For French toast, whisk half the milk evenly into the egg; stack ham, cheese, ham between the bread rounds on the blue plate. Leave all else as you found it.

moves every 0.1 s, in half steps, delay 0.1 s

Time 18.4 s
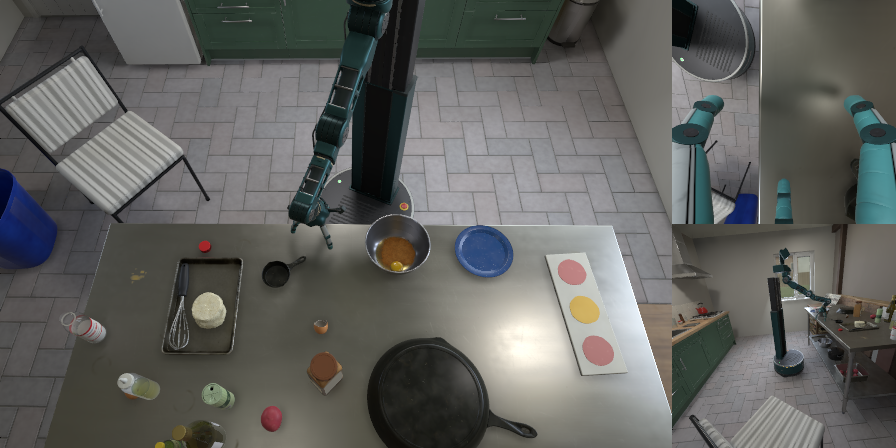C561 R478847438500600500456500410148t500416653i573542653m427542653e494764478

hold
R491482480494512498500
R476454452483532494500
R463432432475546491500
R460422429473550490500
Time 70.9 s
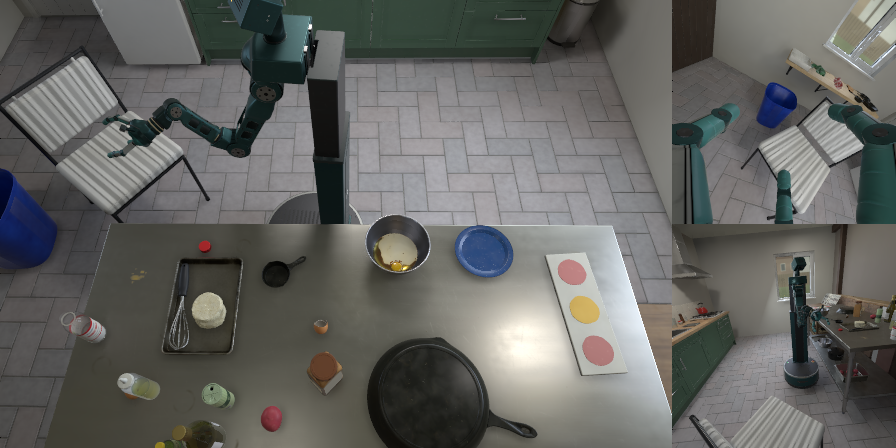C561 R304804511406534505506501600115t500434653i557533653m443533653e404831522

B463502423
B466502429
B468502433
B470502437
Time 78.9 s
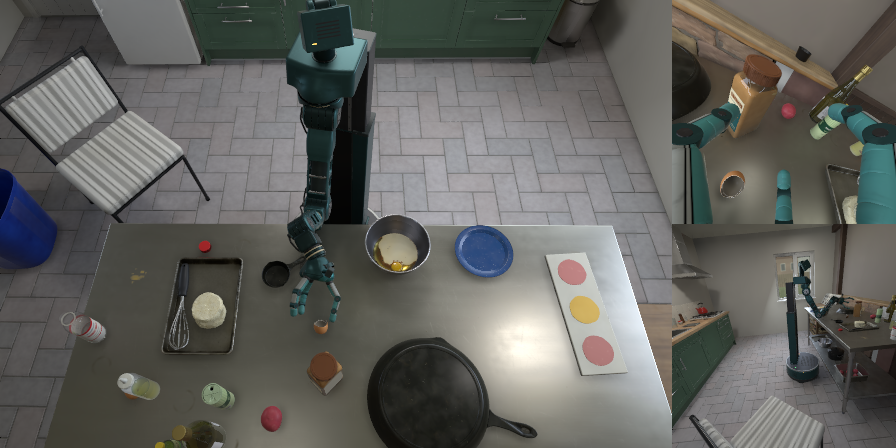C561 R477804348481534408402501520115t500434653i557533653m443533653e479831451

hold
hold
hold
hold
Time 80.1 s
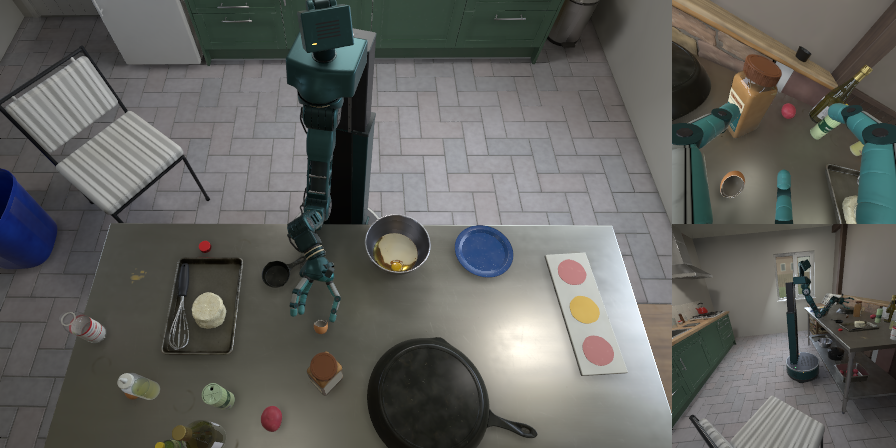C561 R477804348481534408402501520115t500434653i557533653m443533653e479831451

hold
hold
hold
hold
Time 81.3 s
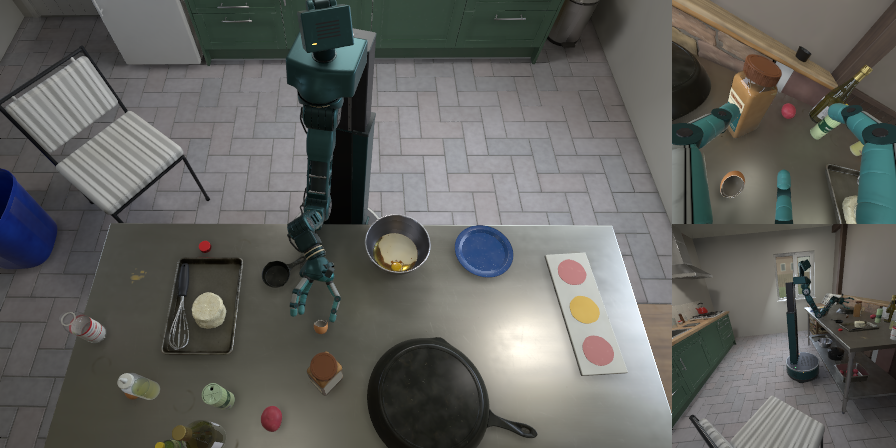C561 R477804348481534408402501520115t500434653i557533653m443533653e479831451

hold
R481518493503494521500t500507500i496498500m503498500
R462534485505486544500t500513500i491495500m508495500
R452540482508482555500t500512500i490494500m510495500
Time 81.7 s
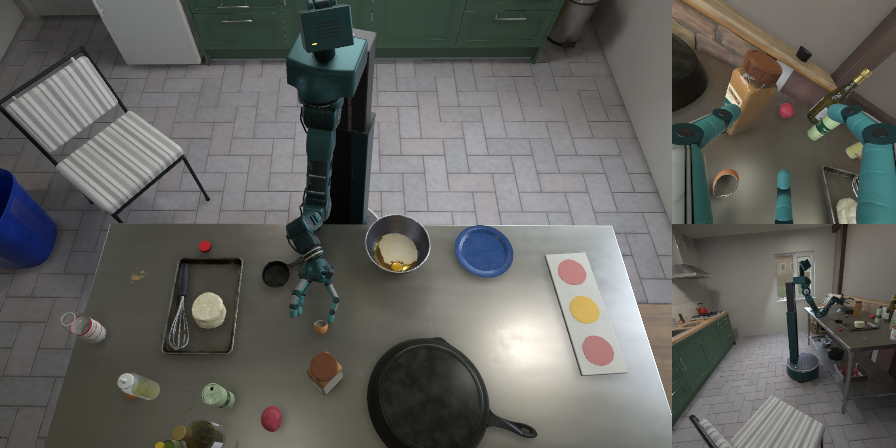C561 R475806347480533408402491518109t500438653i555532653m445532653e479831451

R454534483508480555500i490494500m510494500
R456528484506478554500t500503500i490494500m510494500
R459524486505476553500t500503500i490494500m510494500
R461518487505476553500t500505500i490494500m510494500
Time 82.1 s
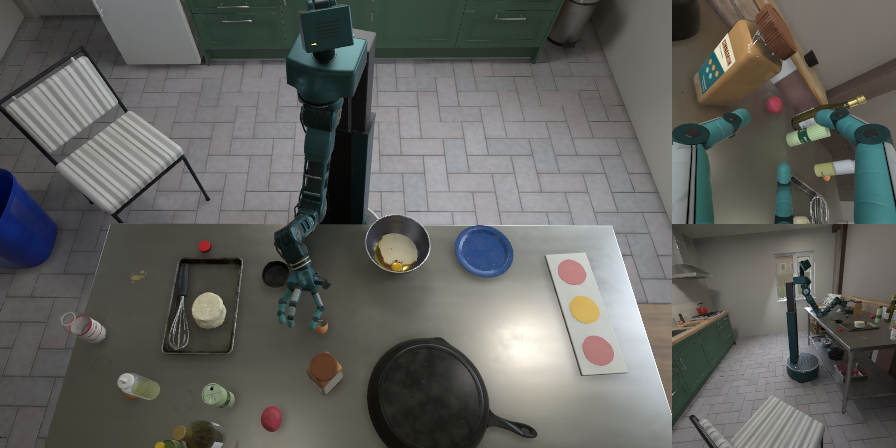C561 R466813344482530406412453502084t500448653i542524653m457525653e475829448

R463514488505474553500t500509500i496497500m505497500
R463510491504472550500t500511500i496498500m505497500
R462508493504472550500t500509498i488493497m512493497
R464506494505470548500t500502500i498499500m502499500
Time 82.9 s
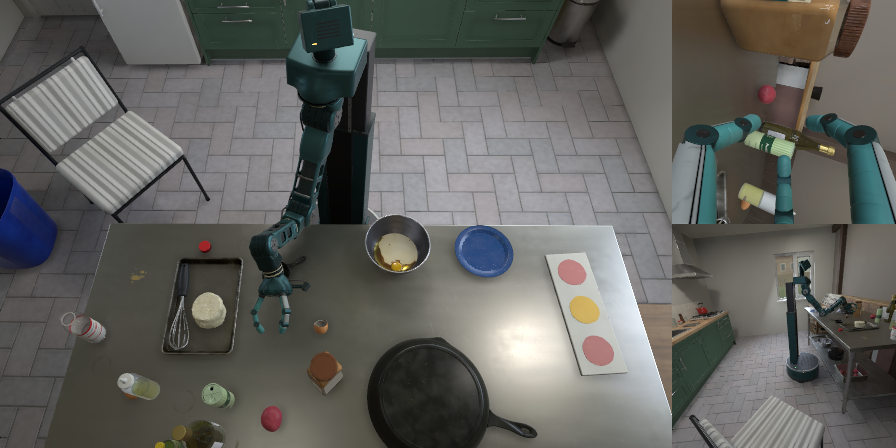C561 R451817341502529404470409472061t500460653i533519653m467519653e466823441

R460500508509468546500
R458500511509466546500
R454500513511466547500
R452502517513466546500
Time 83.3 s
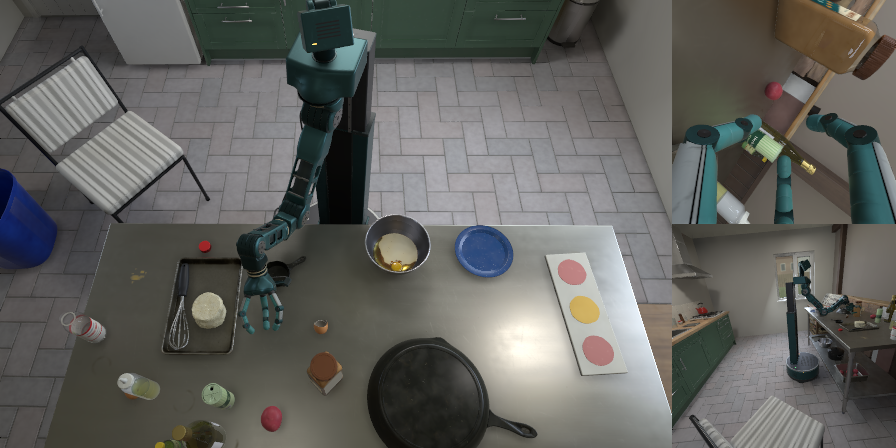C561 R442817343514537408509407464061t500461653i533519653m466519652e461818438

R448502519514466545500
R446504522517466544500
R441506526517466544500
R437506531519468545500
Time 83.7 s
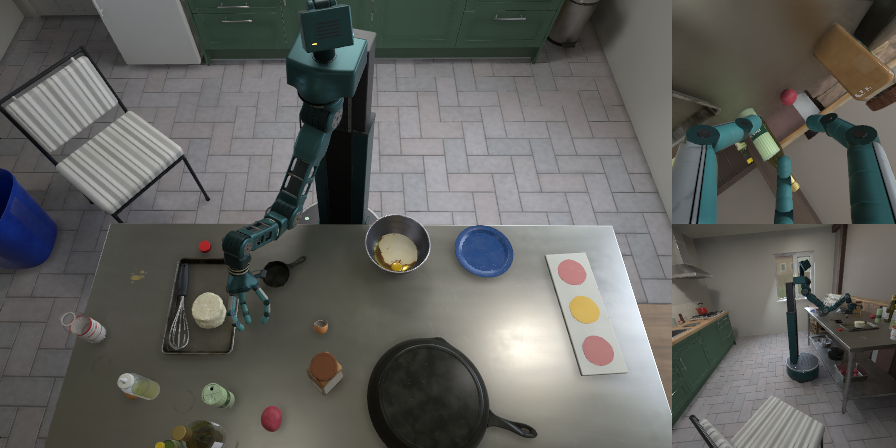C561 R432819347522552418546420461061t500461653i533519653m466519652e455813435

R433506535522468544500
R430508539523468543500
R427508541525468542500
R422512548528470542500
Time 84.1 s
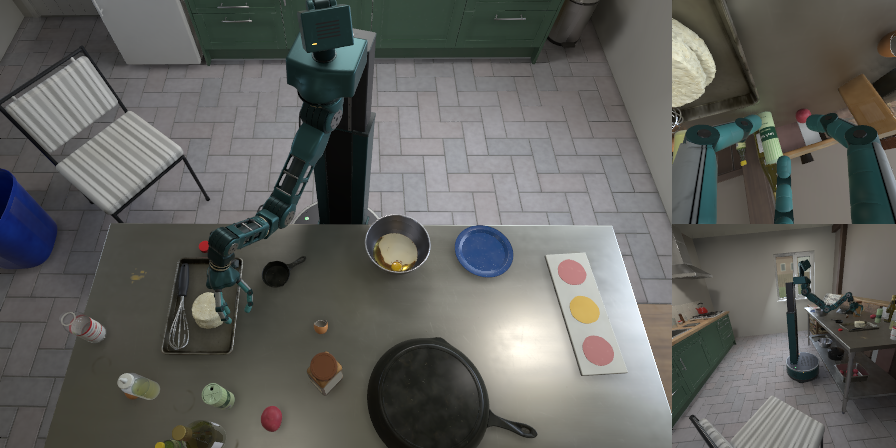C561 R417821355521570432576445466061t500461653i533519653m466519652e450808433

R420512551529472540500
R418514555532472539500
R417512556534472540500
R415512560535472539500
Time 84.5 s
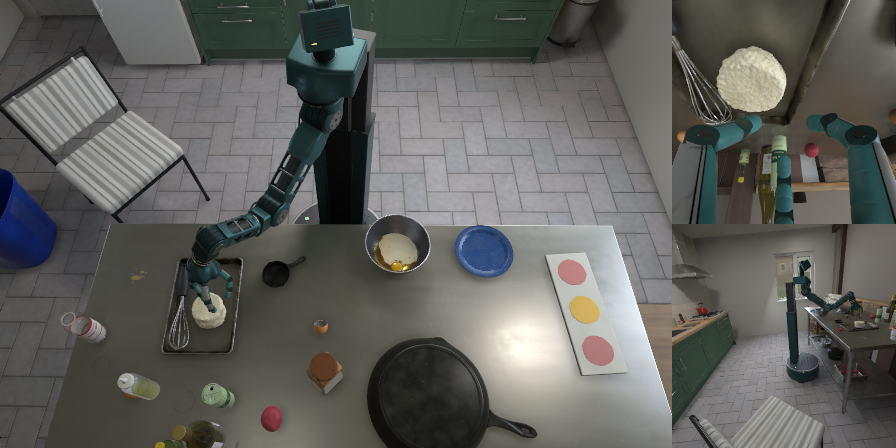C561 R400824366511588453594475475061t500461653i533519653m466519652e445805433

R414514561536474537500
R413514563539474536500
R417512564540476535500
R425510559537478531500
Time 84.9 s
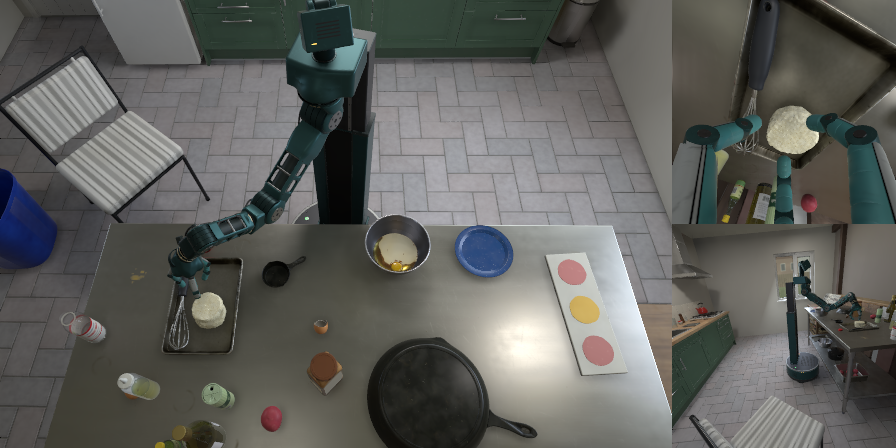C561 R382827380493597478600505492061t500461653i533519653m466519652e441803435

R437510550533480526500
R456508536523486519500
R472504522514492511500
R487502509506496506500
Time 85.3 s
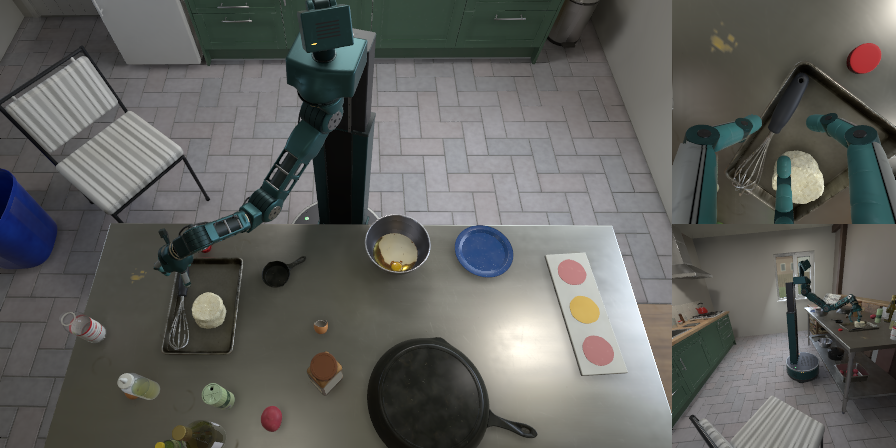C561 R370829390479598497598521507061t500461653i533519653m466519652e439804437

R496500502
hold
hold
hold
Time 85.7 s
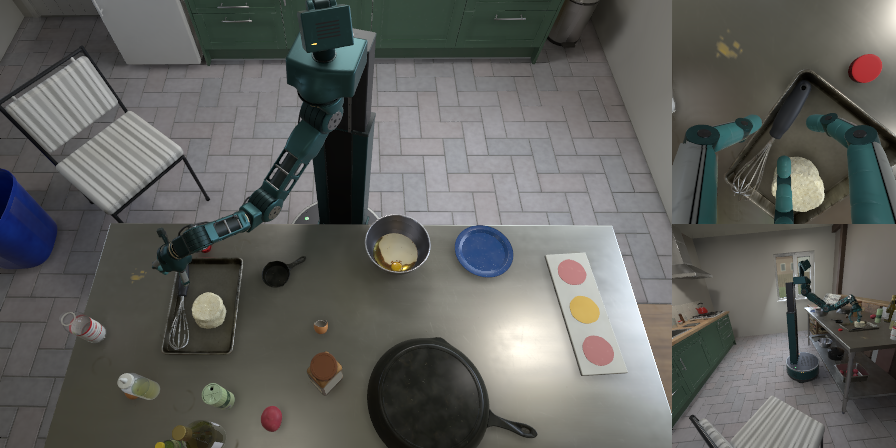C561 R369829391477597498597523508061t500461653i533519653m466519652e439804437

hold
hold
hold
hold
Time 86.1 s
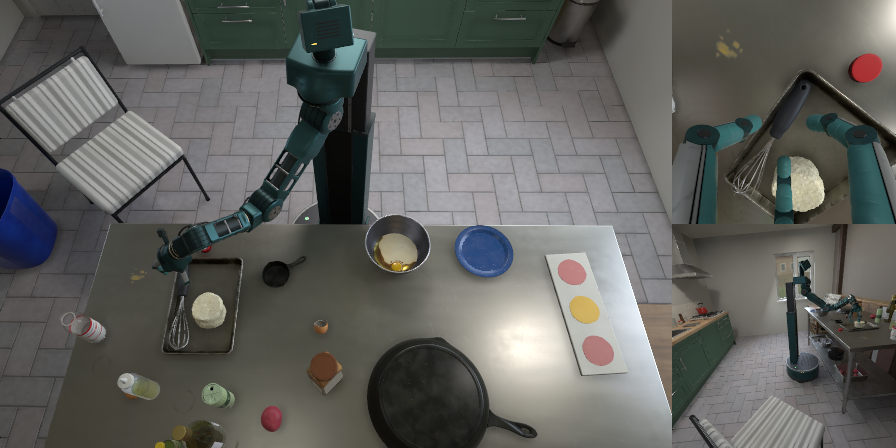C561 R369829390477597498597523508061t500461653i533519653m466519652e439804437

hold
hold
hold
hold
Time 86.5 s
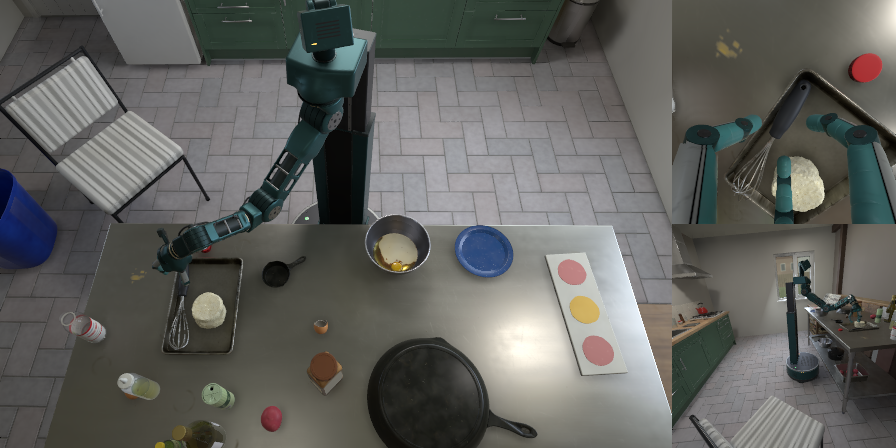C561 R369829390477597498597523508061t500461653i533519653m466519652e439804437

hold
hold
hold
hold
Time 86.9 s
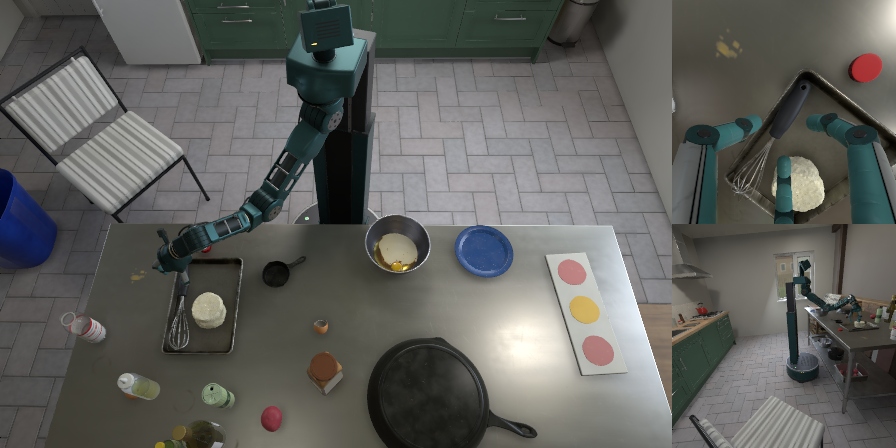C561 R369829390477597498597523508061t500461653i533519653m466519652e439804437

hold
hold
hold
hold
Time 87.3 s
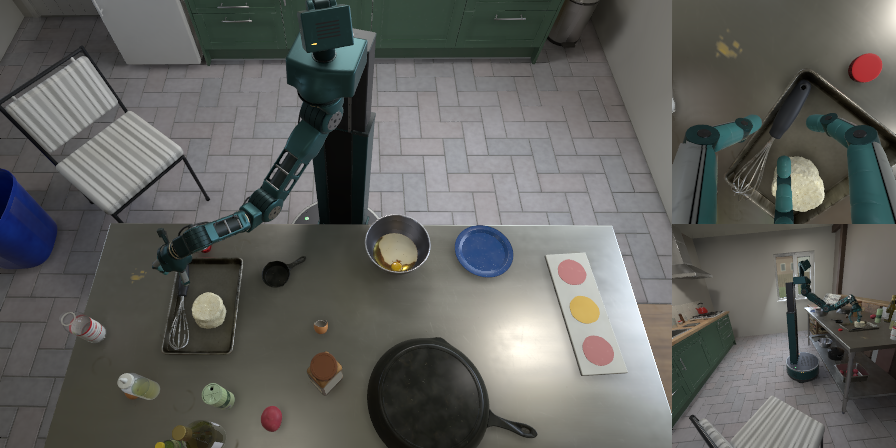C561 R369829390477597498597523508061t500461653i533519653m466519652e439804437

hold
hold
hold
hold
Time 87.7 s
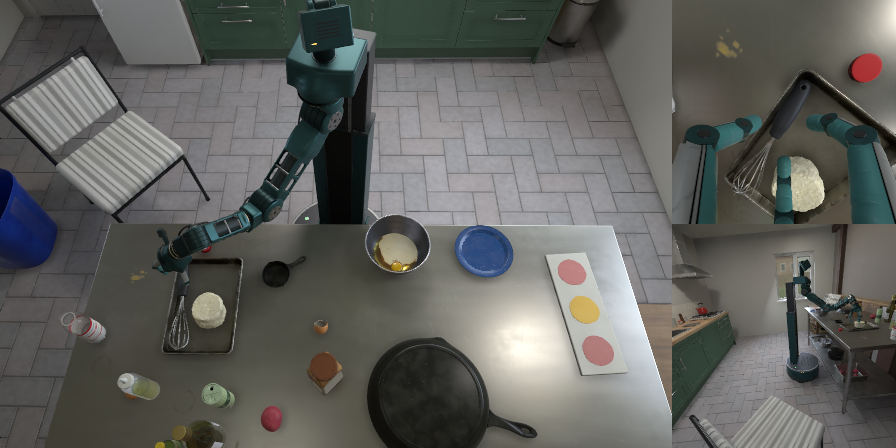C561 R369829390477597498597523508061t500461653i533519653m466519652e439804437

hold
hold
hold
hold
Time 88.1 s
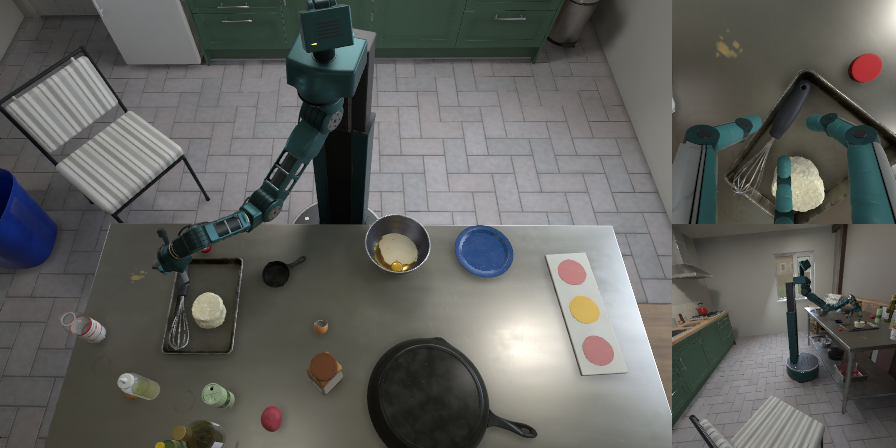C561 R369829390477597498597523508061t500461653i533519653m466519652e439804437

hold
hold
hold
R507546504500498496500
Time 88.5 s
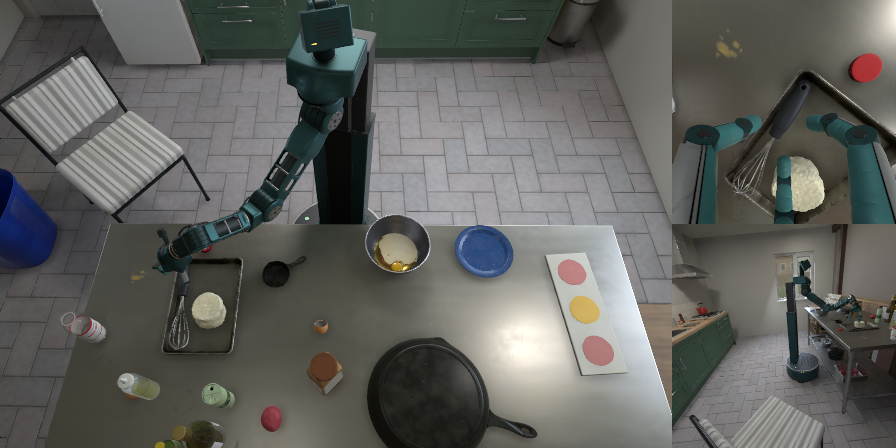C561 R369829390477597498597523508061t500461653i533519653m466519652e439804437

R514588509501496491500
R514598511501496491500
R511572505500498496500
R514544504
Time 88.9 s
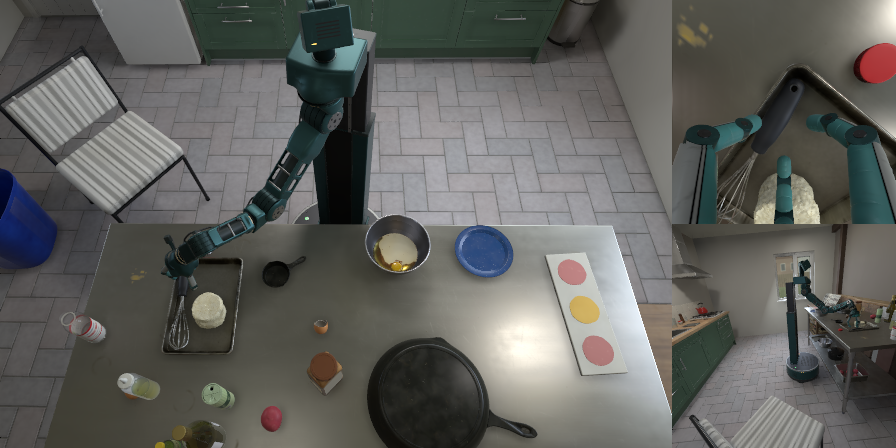C561 R371844392482598498598518510061t500461653i533519653m466519652e441809441

R517520503
R509510501499500509500
R501510498498500515500
R496512500498500518500
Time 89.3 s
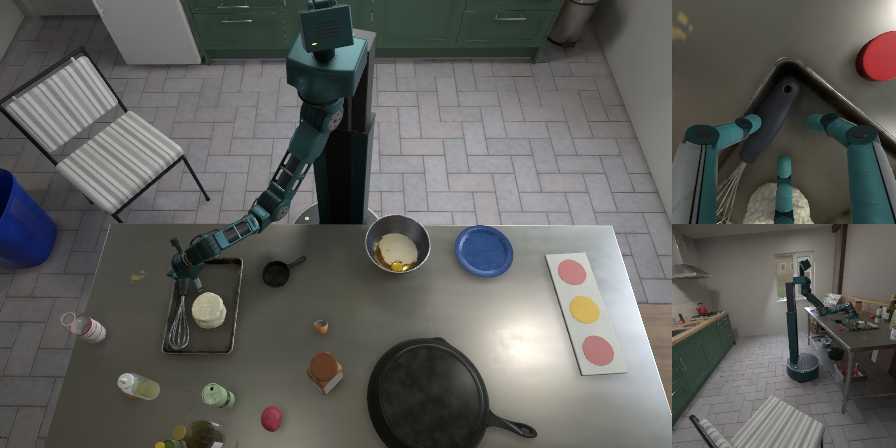C561 R373848392479598498597521510061t500461653i533519653m466519652e444813442

R494512498498500518500
Rt500501500
hold
Rt500506500i495497500m504498500
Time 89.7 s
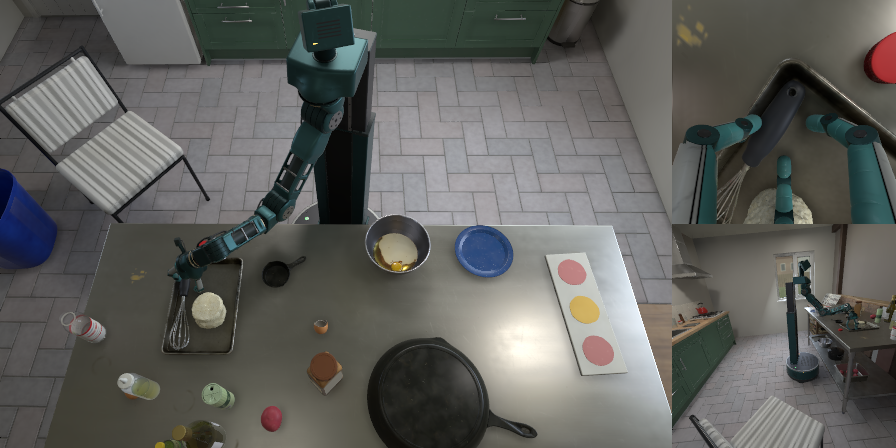C561 R372849392469595497595531510060t500461653i533519652m467519652e448817444

Rt500511500i491495500m509495500
Rt500512500i490494500m510494500
Rt500498500i490494501m510494501
Rt500501499i499499500m501500500
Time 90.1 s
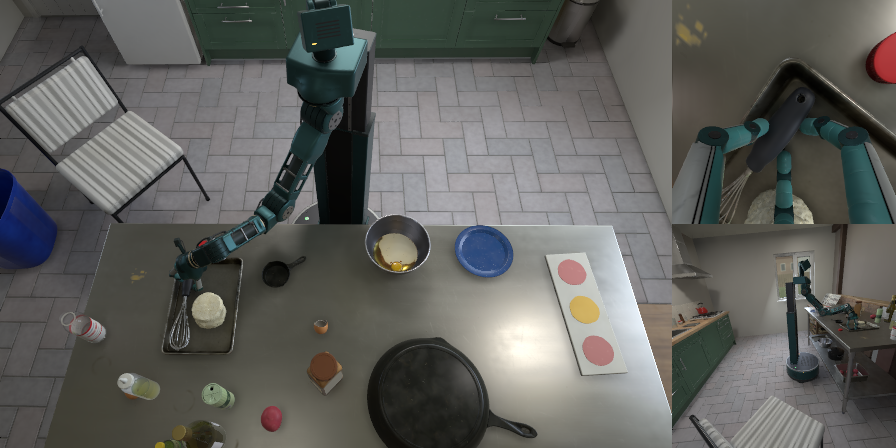C561 R372849392470595497595531510040t500472653i525514652m475514652e448817444

Rt500508497i493496497m506497497
Rt500512498i494496497m506497497
Rt500507498i496498498m504498498
Rt500507498i497498499m503498499
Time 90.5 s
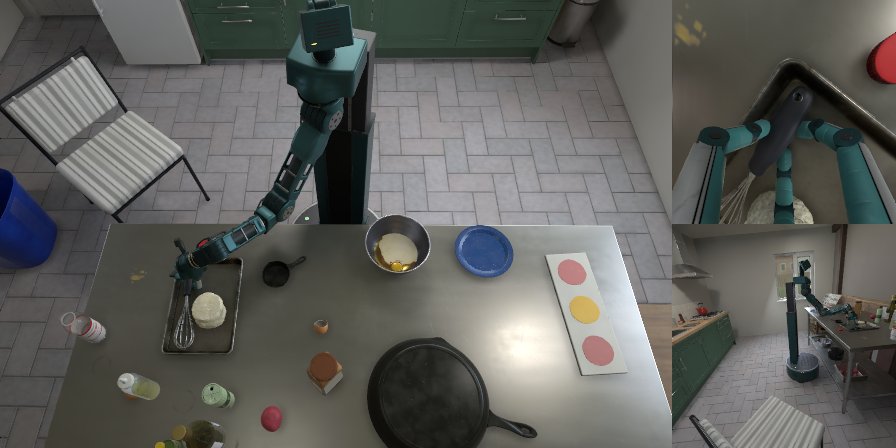C561 R372850392469595497595531510031t500473652i519511651m480511650e448817444

Rt500508498i496498499m503498499
Rt500509497i495497498m504497498
Ri494497498m506497498
Rt500510496i494496497m506496497
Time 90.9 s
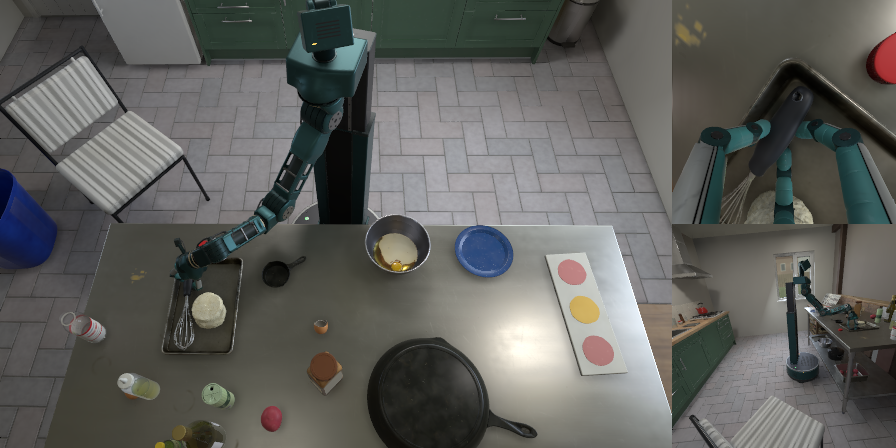C561 R372850392469595497595531510030t500474652i519511651m481511650e448817444

Rt500511496i493496497m507496497
Rt500512495i493496497m507495497
hold
hold
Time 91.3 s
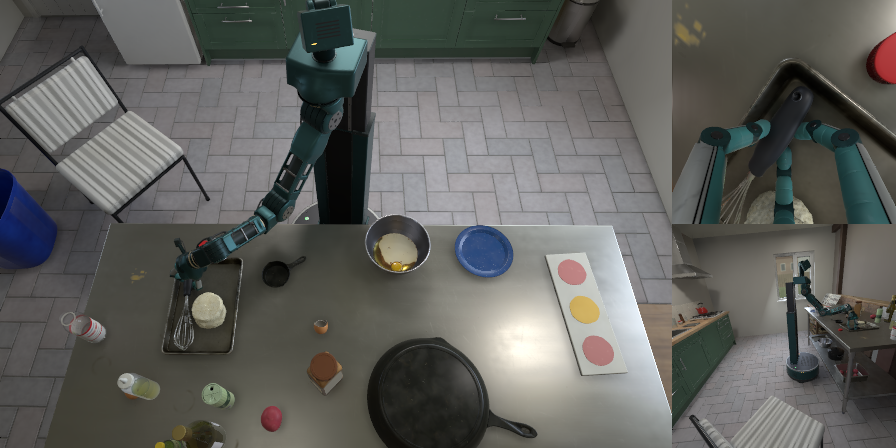C561 R372850392470595497595531510027t500474652i517510650m483510649e448817444

Rt500513495i495496497m505496498
hold
Ri495496498m505495498
Ri495496498m505495498
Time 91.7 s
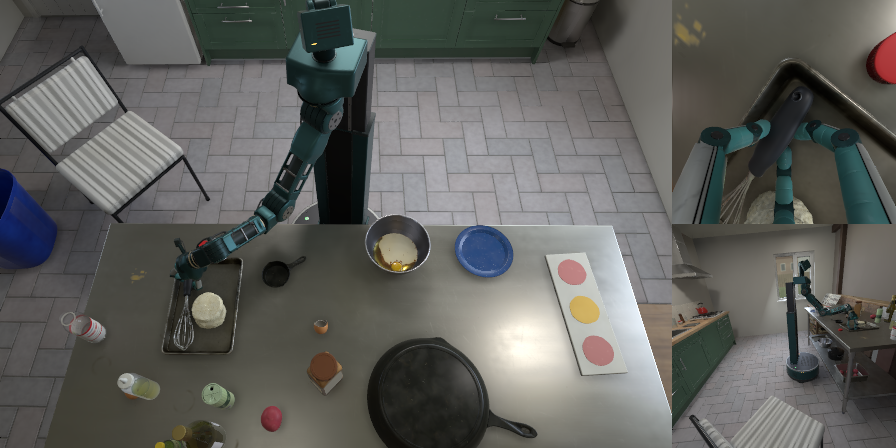C561 R372850392470595497595531510027t500474652i517510650m483510650e448817444

Ri495495498m505495498
Rt500514494i495495497m504495497
Ri496495497m504495497
Ri496495497m504495497
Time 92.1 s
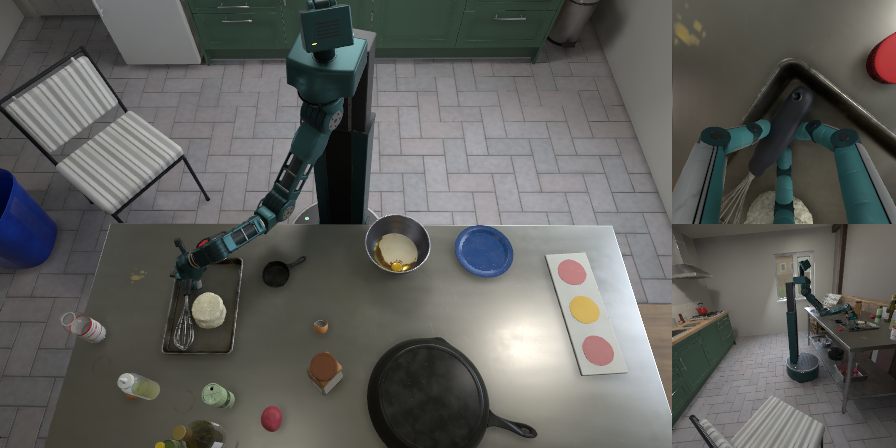C561 R372850392470595497595531510027t500474652i516510650m483510650e448817444

Rt500513495i496495498m504495498
Ri496495498m504494498
Ri496495498m503494498
Rt500514494i496494498m504494498
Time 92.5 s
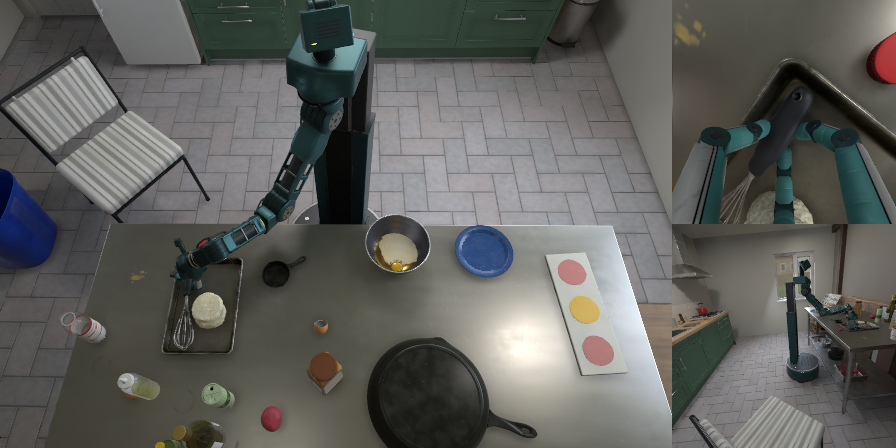C561 R372850392470595497595531510027t500474652i517510650m483510650e448817444

Ri497494498m503494498
Ri497494498m503494498
Ri497494498m503494498
Ri497494498m503493498
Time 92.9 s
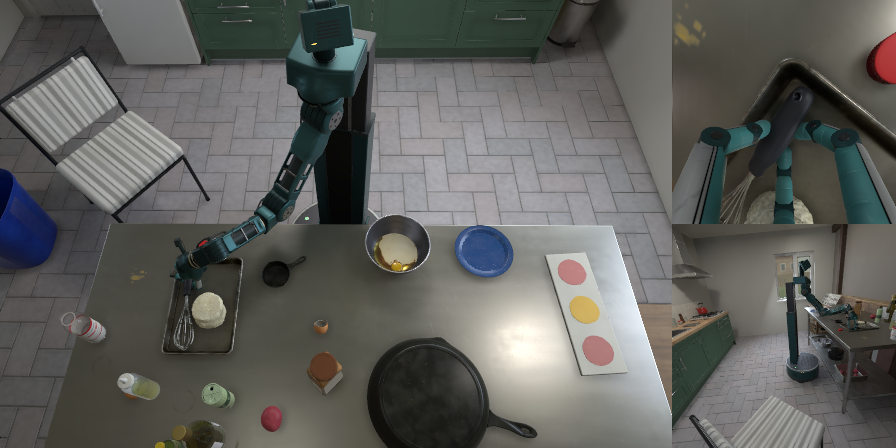C561 R372850392470595497595531510027t500474652i517510650m483510650e448817444

Ri497494498m503493498
Ri497494498m503493498
Ri497494498m503493498
Ri498494498m503493498
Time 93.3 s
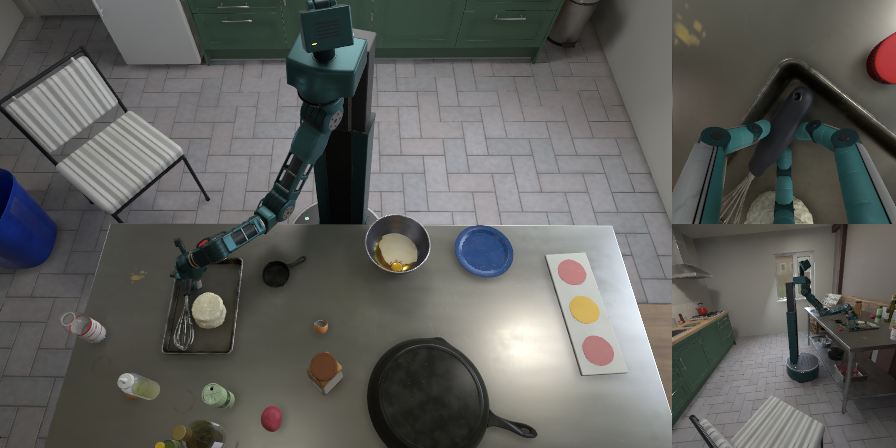C561 R372850392470595497595531510027t500474652i517510650m483510650e448817444

Ri498494498m502493498
Ri498494498m502493498
Ri498494498m502493498
Ri498494498m502493498
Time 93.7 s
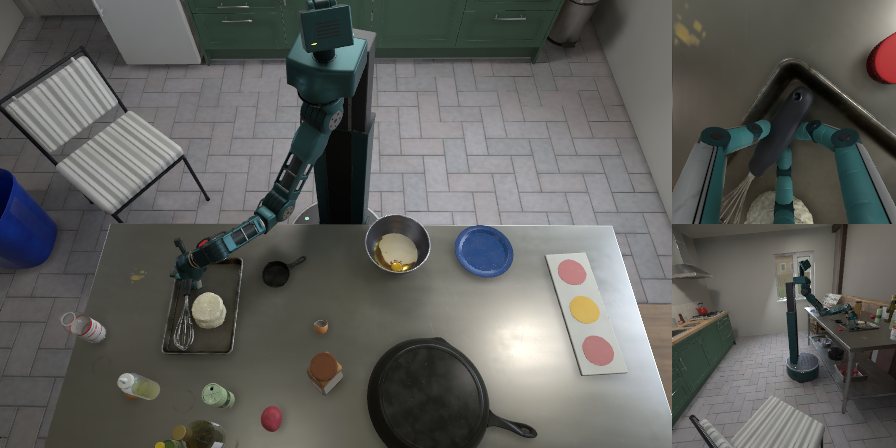C561 R372850392470595497595531510027t500474652i517510650m483510650e448817444

Ri498494499m502493498
Ri498494499m502493498
Rt500515494i498494499m502493499
Ri499493498m501493498
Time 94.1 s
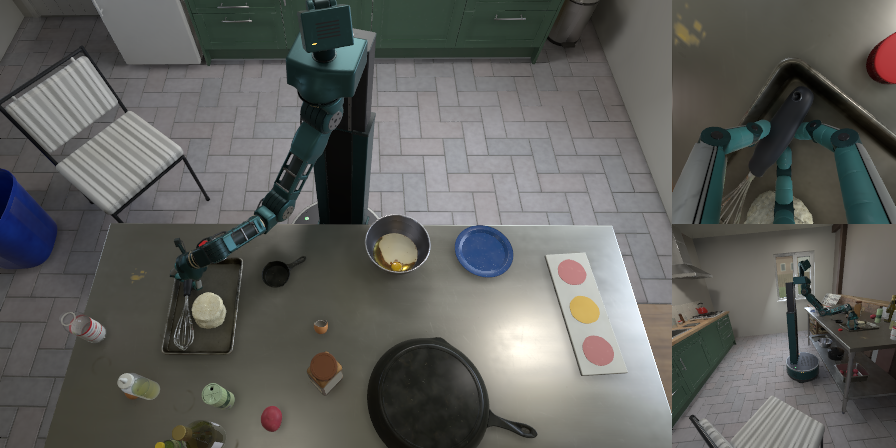C561 R372850392470595497595531510027t500474652i517510650m483510650e448817444

Rt500514494i499493498m502493498
Ri499493498m502493498
Ri499493499m501493499
R500492500500504500500i499493499m501493499
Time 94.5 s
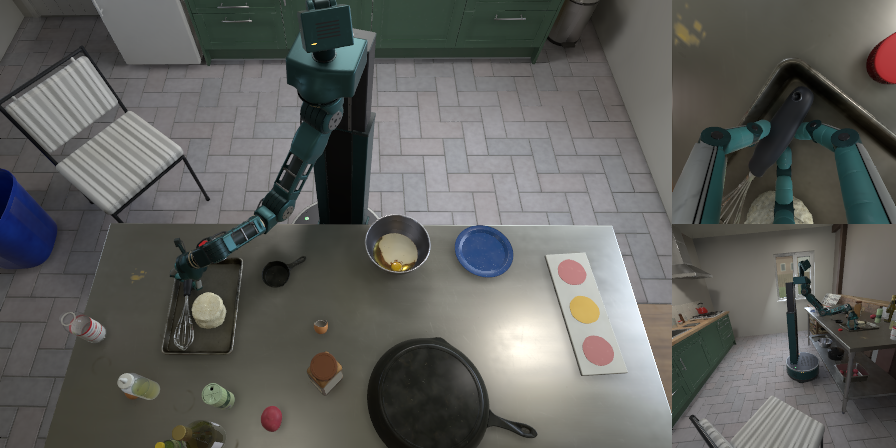C561 R372850392470595497595531510027t500474652i517510650m483510650e448817444

R500478500500514500500i499493499m501493499
R500458500500518500500t500515493i499493498m501493498
R501438498500514500500i499493498m502492497
R509426494496508500500t500514494i499493499m501492498
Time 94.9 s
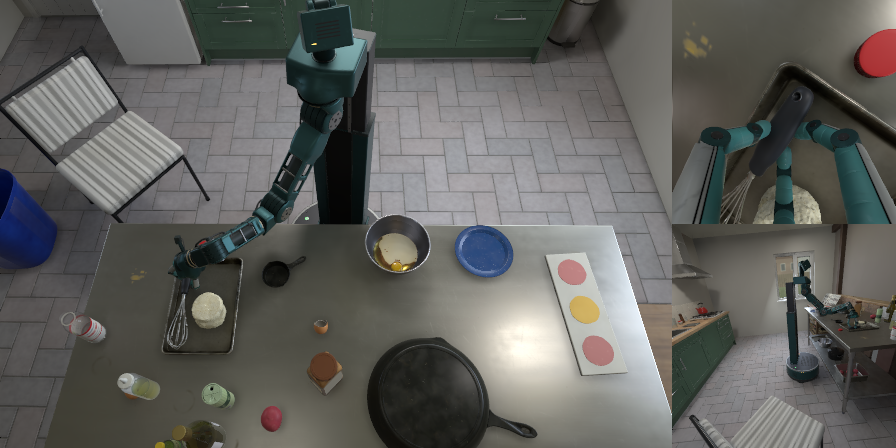C561 R372844392470595500595530502027t500475652i517510650m483510650e447814442

R521422485488506497500i499493498m501492498
R543438473477510492500i499493498m501492498
R566462456464514486500i499493498m501492498
R583482448456518484500i499493499m501492498
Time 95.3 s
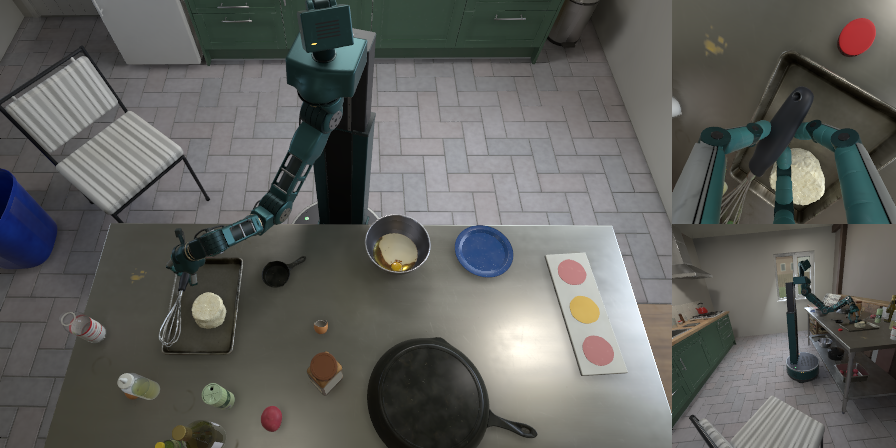C561 R378830388472596490596527492027t500475652i517510650m483510650e446811438

R589486445454518483500i499493499m501492498
R596484445452518482500i499493499m501492498
R601484445453518480500i499493498m501492498
R604482445455516478500i499493498m501492498
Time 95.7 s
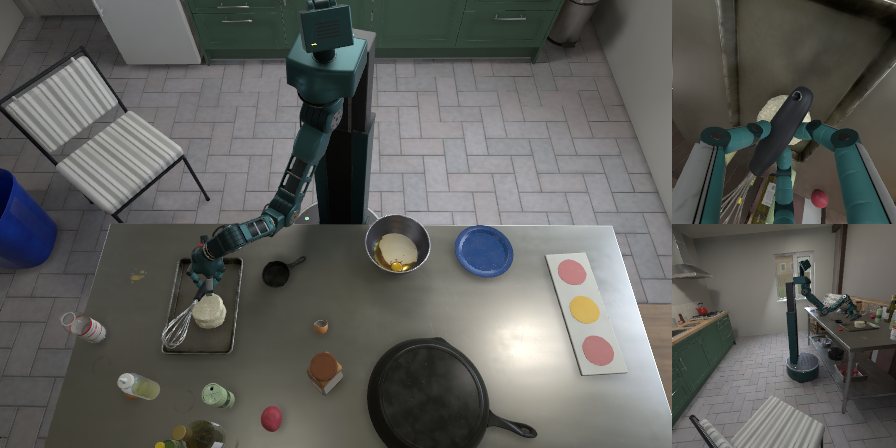C561 R397827376480590461596509473027t500475652i517510650m483510650e453815438

R607480447456516477500i499493498m501492498
R612478450457516475500i499493498m501492498
R616476455455516474500i499493498m501492498
R618474459456514472500i499493499m501492498
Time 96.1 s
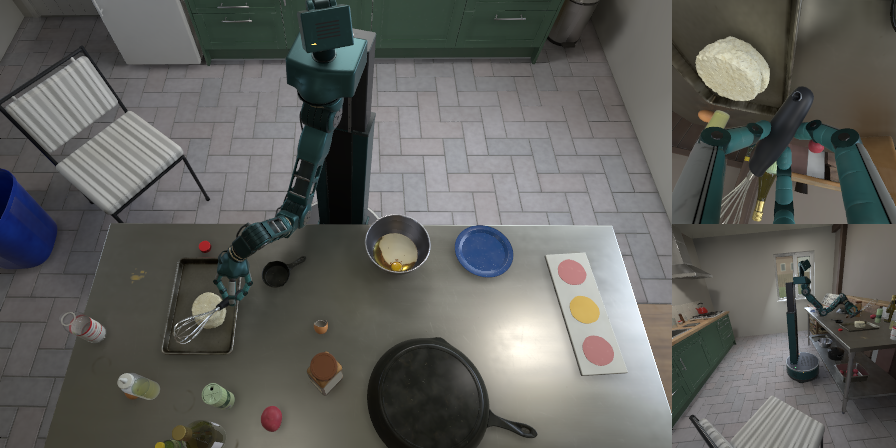C561 R420822364488576436591484463027t500475652i517510650m483510650e462820439

R621472466459514472500i499493499m501492498
R622470471459514472500i499493499m501492498
R624470477458516469500i499493498m501492498
R622470483459514467500i499493498m501493498
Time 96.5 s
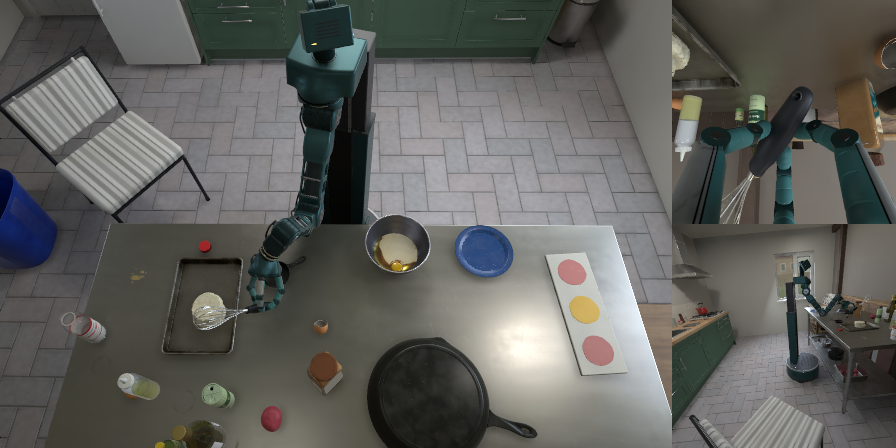C561 R445816357493555417581455463027t500475652i517510650m483510650e473824441

R623468488460514465500i499493498m501493498
R619468495463514465500i499493498m501493498
R617468503464514463500i499493499m501493499
R612468510464514463500i499493499m501493499
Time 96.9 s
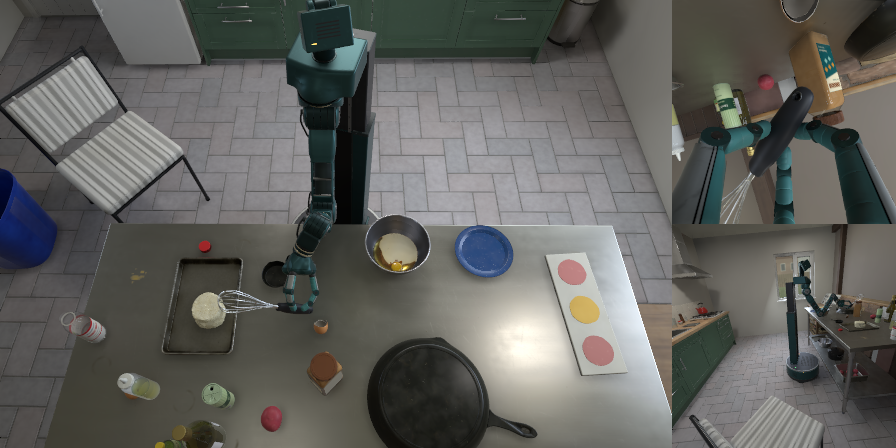C561 R470809354494532406563428471027t500475652i517510650m483510650e485828445

R609466515465514461500i499493499m501493499
R605466521465514461500i499493498m501492498
R599464527466514460500i499493498m501492498
R593466533469514459500i499493498m501492498
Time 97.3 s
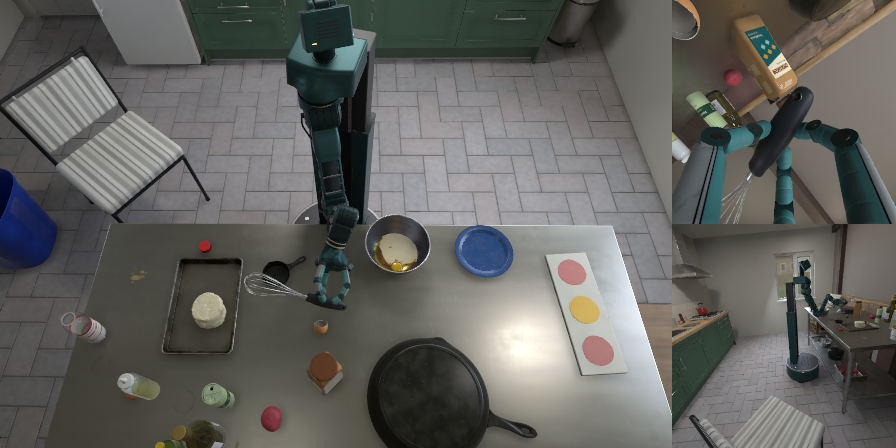C561 R493801358489510401539409486027t500475652i517510650m483510650e495831451

R586464536469514459500i499493498m501493498
R581464540469512459500i499493498m501493498
R576464544470512457500i499493498m501493498
R571464545470512457500i499493499m501493499
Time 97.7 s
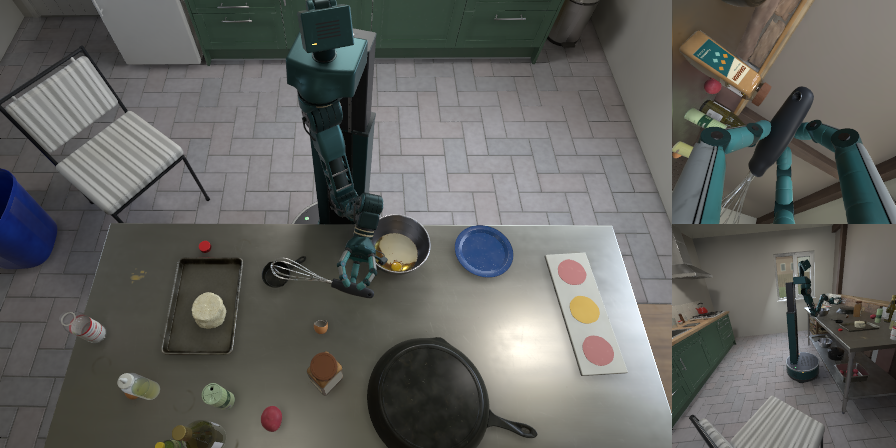C561 R510794366479493402510401505027t500475652i517510650m483510650e504833457

R566464549470512457500i499493499m501493499
R561464550471510456500i499493499m501493499
R557464552471508456500i499493498m501492498
R553464555472508454500i499493498m501492498
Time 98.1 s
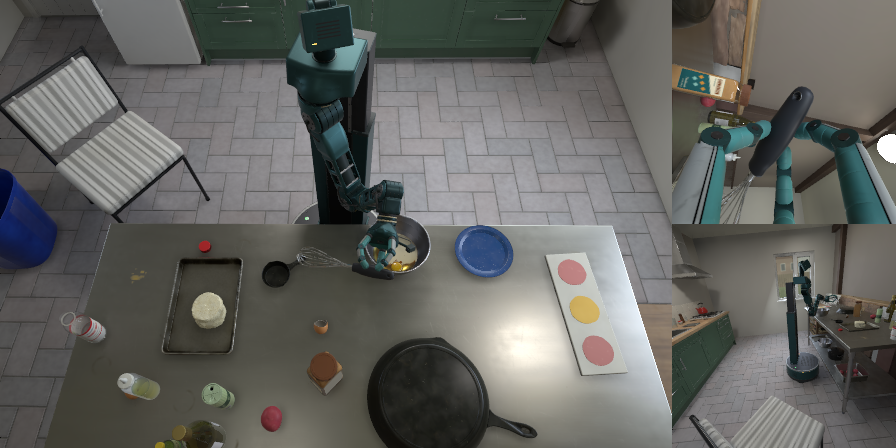C561 R524786376467482407480405526027t500475652i517510650m483510650e511833462

R547464556474508455500i499493498m501492498
R545464557474508455500i499493499m501493498
R542464557474508455500i499493499m501493498
R538464560475506453500i499493499m501493499
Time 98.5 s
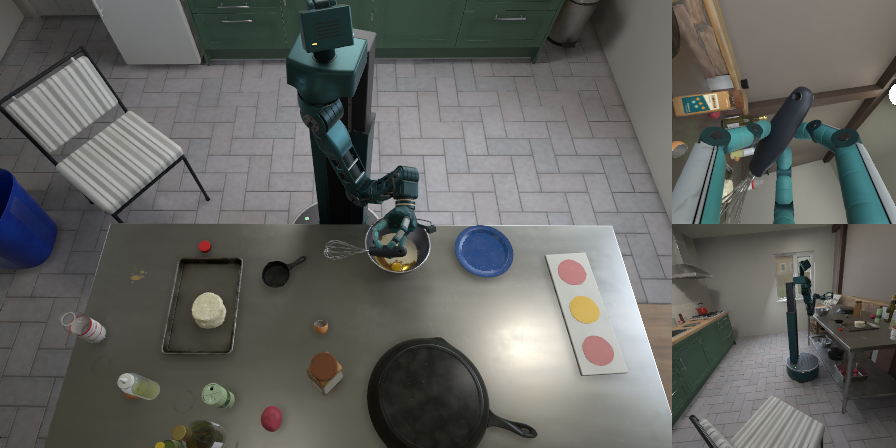C561 R533778388455478413454423544027t500475652i517510650m483510650e518831467

R534466559475506453500i499493498m501493498
R531464560475506453500i499493498m501493498
R529464559475506453500i499493498m501492498
R526464559476504452500i499493499m501493499
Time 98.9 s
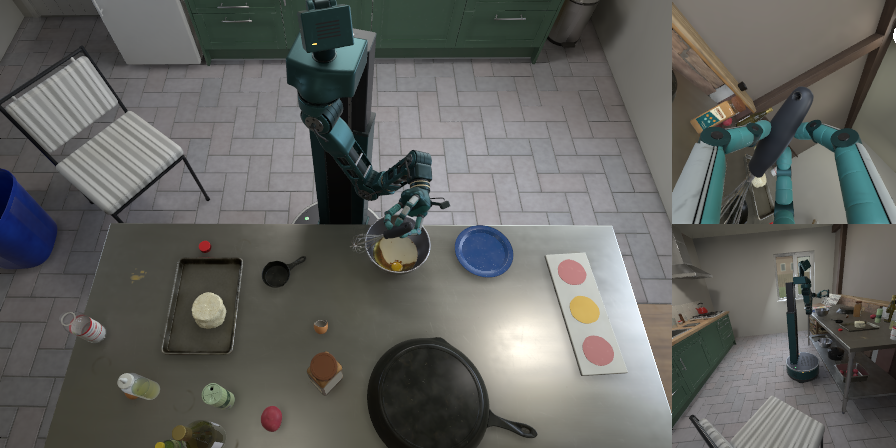C561 R540771400444480419434451557027t500475652i517510650m483510650e526829471

R522466559478504453500i499493499m501493499
R519466557478504456500i499493499m501493499
R515470552481504459500i499493498m501492498
R510476540484502469500i499493498m501492498
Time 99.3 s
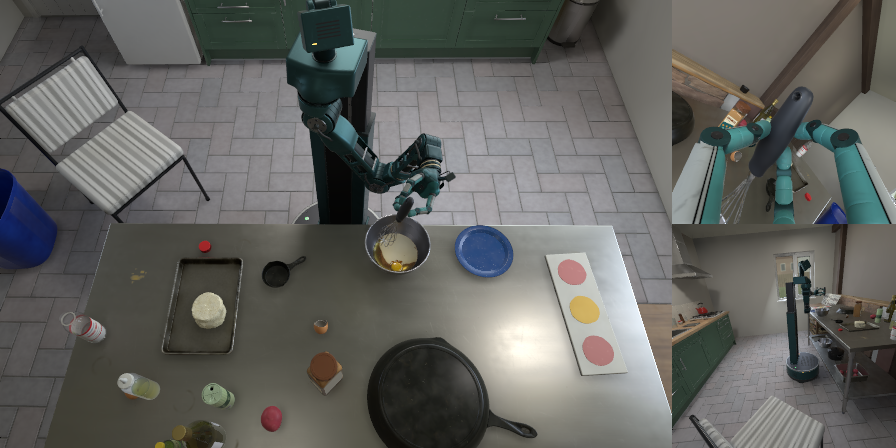C561 R544764412437488424425484564027t500475652i517510650m482510650e534825476

R507484526490502479500i499493498m501492498
R503492514495502490500i499493498m501493498
Ri499493498m501493498
R500498500498500499500i499493499m501493499
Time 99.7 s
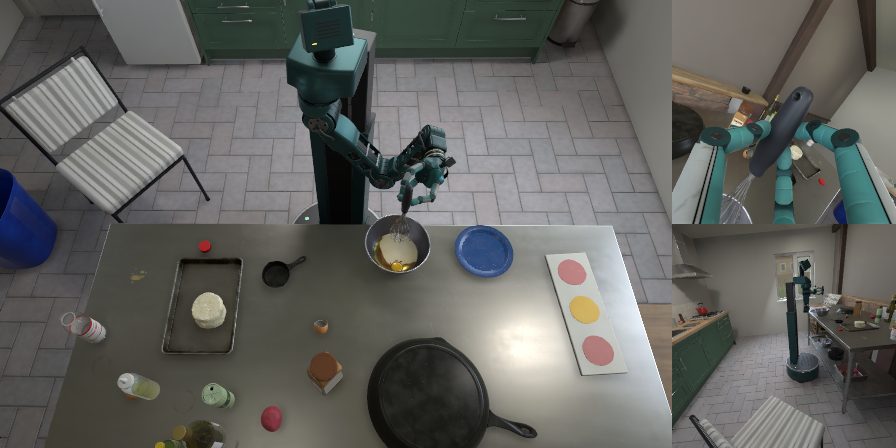C561 R546762418434492425425499566027t500475652i517510650m483510650e537823479

Ri499493499m501493499
Ri499493499m501493499
Ri499493498m501492498
Ri499493498m501492498
